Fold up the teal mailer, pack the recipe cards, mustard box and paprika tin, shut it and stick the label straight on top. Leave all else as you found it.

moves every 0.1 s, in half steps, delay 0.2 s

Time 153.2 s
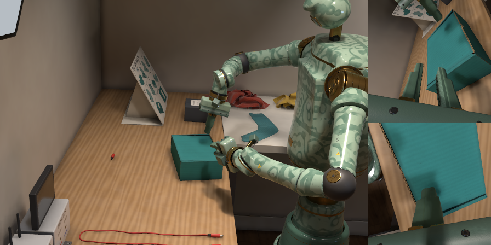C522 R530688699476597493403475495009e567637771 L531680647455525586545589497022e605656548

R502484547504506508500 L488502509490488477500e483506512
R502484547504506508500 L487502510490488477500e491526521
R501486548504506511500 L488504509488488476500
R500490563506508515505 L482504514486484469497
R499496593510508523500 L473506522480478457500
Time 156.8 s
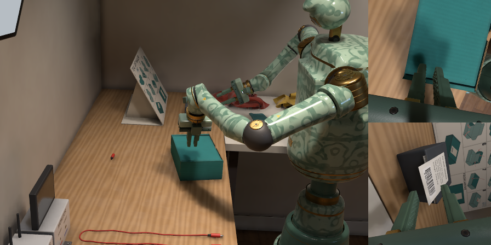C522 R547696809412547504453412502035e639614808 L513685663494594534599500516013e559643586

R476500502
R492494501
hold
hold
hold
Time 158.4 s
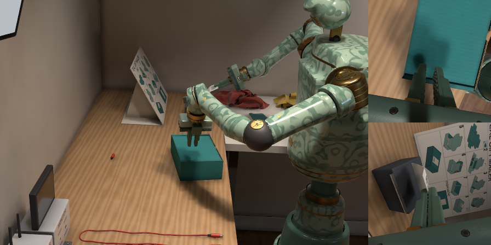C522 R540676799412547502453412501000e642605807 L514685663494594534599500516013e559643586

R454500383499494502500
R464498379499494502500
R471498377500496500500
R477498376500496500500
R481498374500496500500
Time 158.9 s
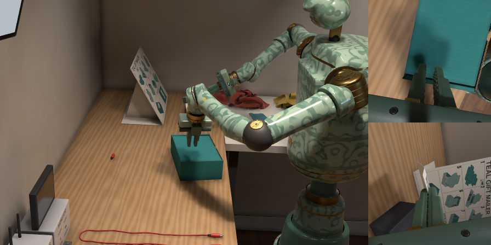C522 R527675769412547497453412498000e624618809 L513685663494594534599500516013e559643586

R482500375500496500500
R482500375500494500500e411574459
R481498374
R482498373499496502500
R484500374500496500500
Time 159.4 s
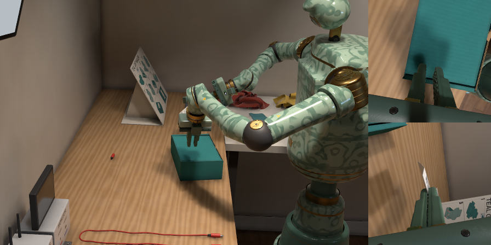C522 R521675736412547493453412496000e602638799 L513685663494594534599500516013e559643586

R486498378500496500500
R498498375500494500500e428558407
R517498377500492500500e442552405
R542498383500492500500e462554408
R560500400500492500500e482554418
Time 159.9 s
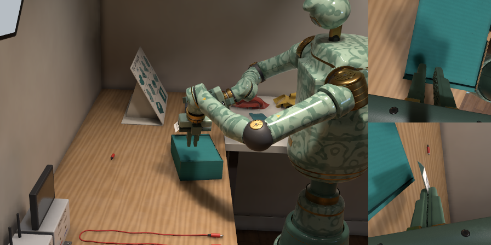C522 R518675703412547490453412494000e582656776 L513685663494594534599500516013e559643586

R545498439499494502500
hold
hold
hold
hold
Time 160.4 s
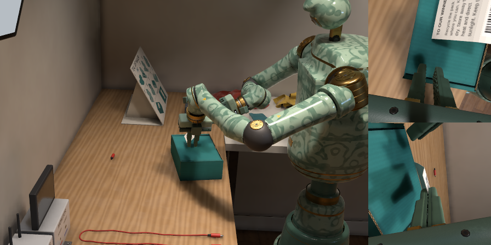C522 R527675686413547485454412492000e580663765 L513685663494594534599500516013e559643586

hold
R498514499
R495528496
R494534495
R495532496
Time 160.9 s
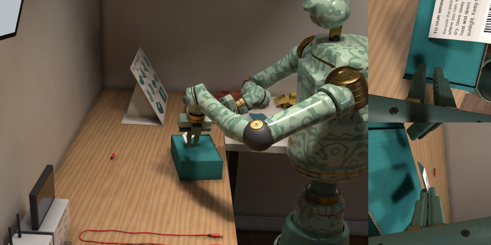C522 R527677686413547485454412492000e580664765 L513685663494594534599500516013e559643586

R498530499
R502528501
R507528500
R512530501 L501500506
R516532502 L494502534
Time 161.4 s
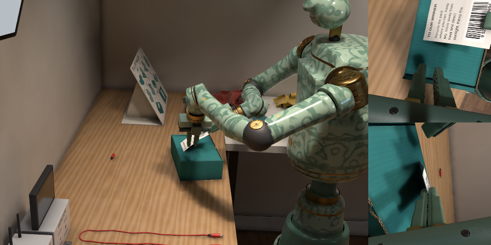C522 R526686685413547485454412492000e582665765 L513685663494594534599500516013e559643586

R516532502 L490504565
R515532504 L488506581
R515528504e506502505 L487512579
R510518503 L492534557
L496556532
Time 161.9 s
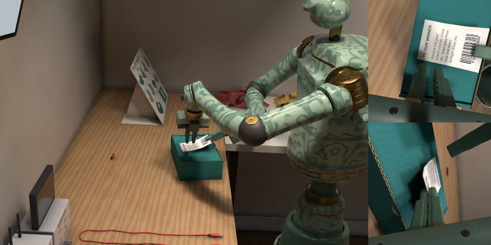C522 R529694686413547485454412492000e585668766 L511686676495594534599500516013e556643601

L500558513
R503498500 L502542504
R503496500 L503520500
R509494502500498500520 L501514498
R526492505
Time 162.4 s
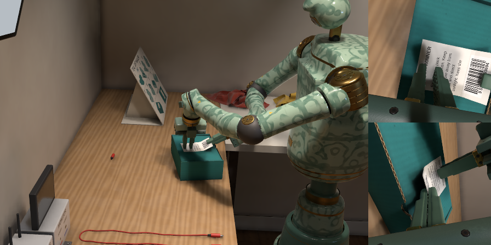C522 R530696686413546486454411492000e585667766 L510696683494594534599500516013e558647607

R545492507 L501514498498498499500
R549492508
R545492514500502497500 L503512500
R523490543503502490500 L506498499
R501488571503500482505e506454565 L514486501
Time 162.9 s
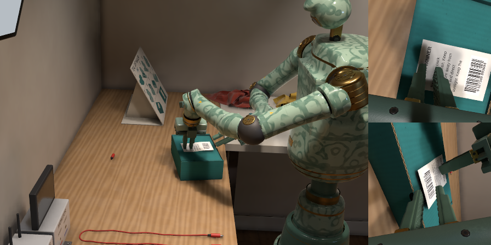C522 R539694687413547485454412492020e591670769 L510696683493594534599501517013e558647607

R488484587504500478500e501430581 L538484507
R487482589504500475508e506422578 L555494510
R484482583505500471500e507420569 L544514506
R479480577506500469503e504420556 L519524502
R475478572506500469500e505424546 L509506502
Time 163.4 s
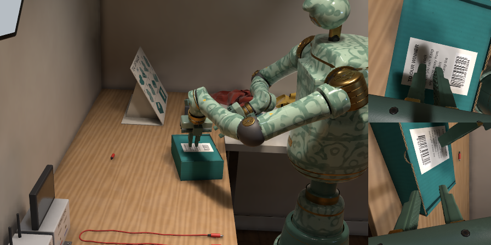C522 R539690707423562487439422489030e593653787 L518695684494594534599500517013e558649603

R475478572506502469504e507428540 L516484502
R475478572504502468500 L539482508
R477478566505500471503 L555492510
R488484541502500481500 L542514507
R496494515 L516528502
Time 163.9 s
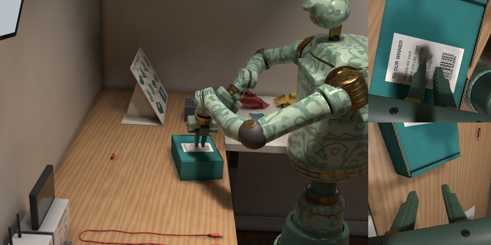C522 R533685726443582490420442486040e595635797 L525695685494594534599500517013e559649601

R500502500501500498500 L503524500
hold
hold
R500500500
hold
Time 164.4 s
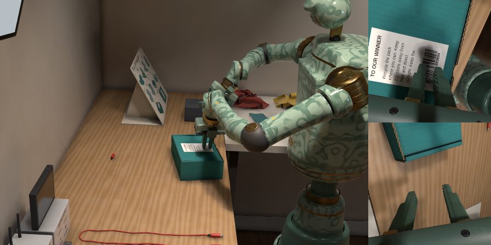C522 R532683729448585491417447485040e595634798 L528697686494594534599501517013e560651601

hold
hold
hold
R497500500
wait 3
L501476496
L503440487
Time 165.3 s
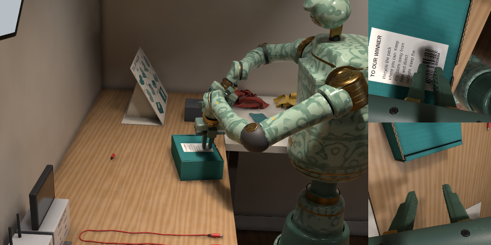C522 R532683729447585491417447485040e595634798 L528697686494594534599501517013e560651601

R500498500 L507420465
L517430442500500500517
L521438430
L519444426501500498540
L519446426501500498530
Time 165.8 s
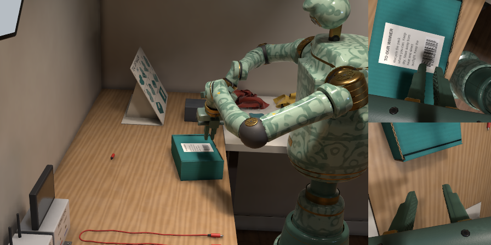C522 R531683729448585491417447485040e595634798 L531683677494594533599501517030e558642589

L519448429
L514466455
hold
L501500498
L500500500
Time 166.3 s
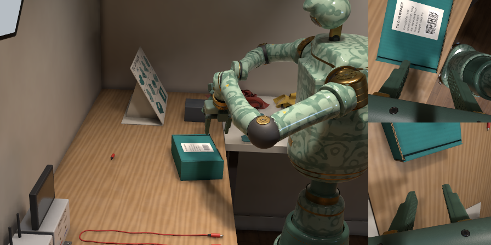C522 R532683729447585491417447485040e595634798 L535671661494594534598500517060e561636576

hold
hold
hold
hold
hold
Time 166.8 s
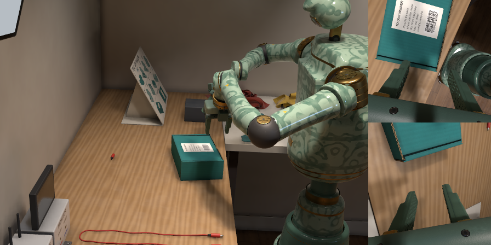C522 R531683729448585491417447485040e595634798 L535672661494594534599500517060e561635576

hold
hold
hold
hold
hold
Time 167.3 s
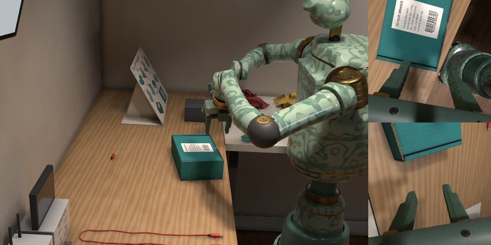C522 R531683729448585491417447485040e595634798 L535672661494594534599500517060e561635576

hold
hold
hold
hold
hold
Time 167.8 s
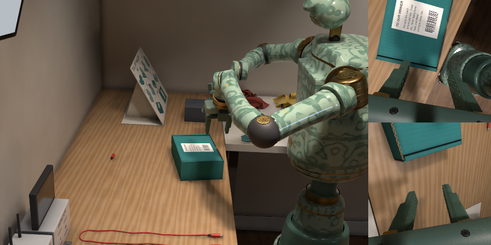C522 R531683729448585491417447485040e595634798 L535672661494594534599500517060e561635576

done
